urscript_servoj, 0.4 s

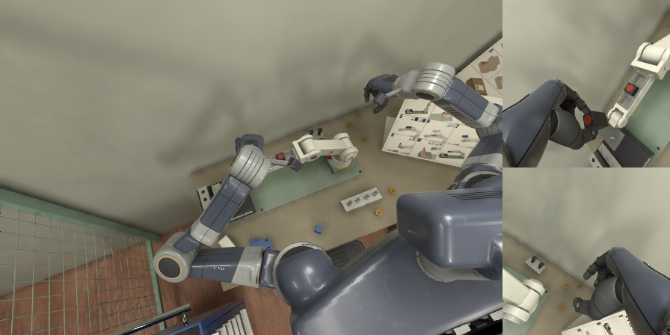R joints 54 83 -57 112 65 -100 46, 473 -219 363, 0 0 -100, 100 0 0, 21, tips 15 21 124, 15 72 126, 6 43 74, -10 40 66, -21 39 59. L joints 59 91 -50 119 82 -99 30, 419 208 404, 6 14 -99, -93 38 -1, 11, tips 15 -28 124, 16 -64 126, 6 -45 63, -10 -43 56, -22 -42 51. Torso joints 597. Base. Camera 98 245 1065, 41 -3 -91, -34 -93 -13
servoj([0.9380, 1.4441, -0.9951, 1.9622, 1.1274, -1.7443, 0.8089]) # right
rq_move(199) # right
set_thumb([0.015, 0.021, 0.124]) # right
set_index([0.015, 0.072, 0.126]) # right
set_middle([0.006, 0.043, 0.074]) # right
set_ring([-0.010, 0.040, 0.066]) # right
set_little([-0.021, 0.039, 0.059]) # right
servoj([1.0326, 1.5910, -0.8719, 2.0699, 1.4240, -1.7198, 0.5218]) # left
rq_move(225) # left
set_thumb([0.015, -0.028, 0.124]) # left
set_index([0.016, -0.064, 0.126]) # left
set_middle([0.006, -0.045, 0.063]) # left
set_ring([-0.010, -0.043, 0.056]) # left
set_little([-0.022, -0.042, 0.051]) # left
set_torso([0.597])
set_base([0.000, 0.000, 0.0000])

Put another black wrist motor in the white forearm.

servoj([0.9368, 1.4453, -0.9944, 1.9604, 1.1281, -1.7445, 0.8086]) # right
rq_move(198) # right
set_thumb([0.015, 0.022, 0.124]) # right
set_middle([0.006, 0.043, 0.075]) # right
servoj([0.8662, 1.7475, -1.1008, 2.0949, 1.2861, -1.7637, 0.9960]) # left
rq_move(255) # left
set_thumb([0.016, -0.047, 0.119]) # left
set_index([0.018, -0.046, 0.120]) # left
set_ring([-0.011, -0.043, 0.055]) # left
set_little([-0.021, -0.041, 0.051]) # left
set_torso([0.596])
set_base([0.000, 0.000, -0.0003])
